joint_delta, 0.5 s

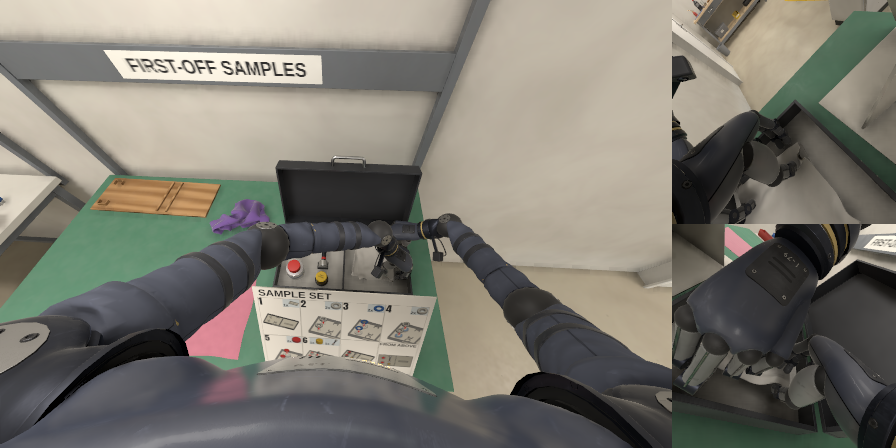R joints 32 25 -45 51 98 -59 -94, 524 -151 886, 3 20 -98, 13 97 21, 23, tips 15 28 125, 23 66 125, 7 66 125, -10 41 65, -22 39 59. L joints 49 -6 -94 51 -100 43 133, 420 -156 887, 1 12 -99, 15 98 12, 27, tips 15 -26 124, 23 -68 125, 6 -67 125, -10 -40 66, -22 -39 60. Torso joints 938. Base. Head 6 57. Camera 120 7 1636, 54 5 -84, 10 -100 0

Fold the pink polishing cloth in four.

R505550477610497506589516t500492500i500508500m500508500r500500501l500500500 L545564507643481521587512t500506500i500493500m500493500r500500500l500500500 B500500500 E501500
